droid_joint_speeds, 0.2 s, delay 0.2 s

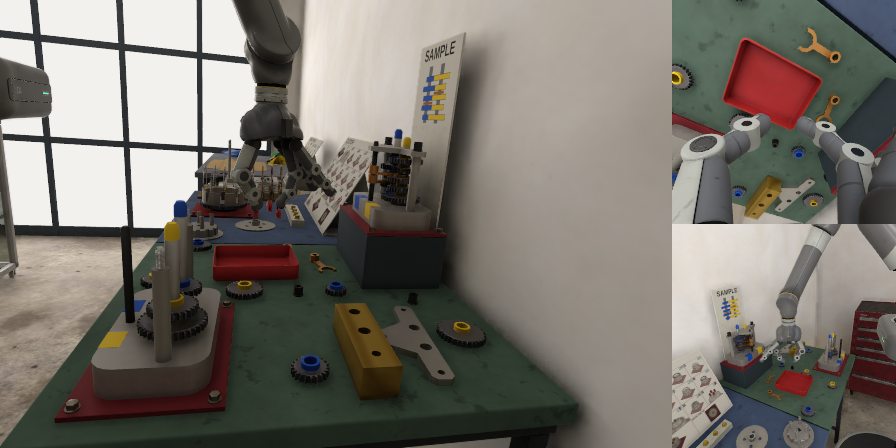R joints 1 34 7 119 -16 31 -13, 528 41 146, 2 0 -100, 96 29 2, 29, tips 0 -27 176, 30 124 157, 0 25 178, -30 124 157. Torso joints 886. Base. Camera 356 -711 300, 37 89 -25, 93 -37 8

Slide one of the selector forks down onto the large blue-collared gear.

[-0.25, 0.46, 0.07, -0.55, -0.20, 0.11, -0.16, 0.81, 0.000, 0.000, 0.000, 0.000, 0.000, 0.000, 0.000, 0.000, 0.000, 0.000, 0.000, 0.000, 0.004, 0.000, 0.000, 0.00]
